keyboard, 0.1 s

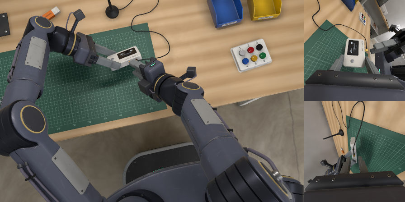R -45 824 226, -59 62 52, 25 75 -61, 24. L -114 865 265, 83 53 -17, 28 -66 -70, 64. Camera 931, 0 99 16, 100 0 0

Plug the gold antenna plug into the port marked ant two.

R> a3 f3 w4 L> x10
